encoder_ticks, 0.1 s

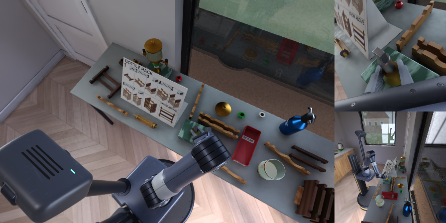R joints 17 44 113 -104 -55 -151, 443 68 899, 27 74 -61, 94 -35 -1, 32. Torso joints 518. Base. Camera 138 -47 1934, 25 29 -92, 68 -73 -4
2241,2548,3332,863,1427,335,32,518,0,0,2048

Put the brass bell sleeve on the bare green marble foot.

2243,2558,3331,866,1431,325,0,518,0,0,2048
